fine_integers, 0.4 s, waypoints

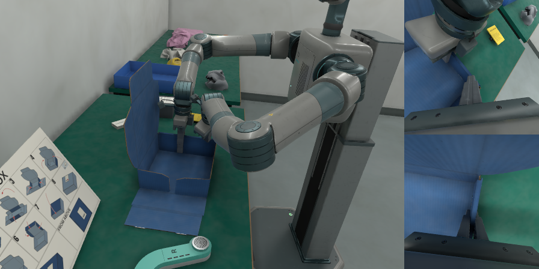R 562 15 20, 0 0 -100, -15 -99 -1, 9. L 456 43 93, -2 -56 -83, -61 -65 46, 0. Base. Camera 549 1133 715, -6 -87 -48, -100 2 8
56185,1536,2042,-31278,2331,-71,942,45638,4286,9346,24227,-8303,2301,0,0,0,0

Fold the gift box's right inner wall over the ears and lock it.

56188,1621,2818,-31378,2249,-81,2432,45913,5181,10623,24691,-8492,2025,0,-1,-9,0
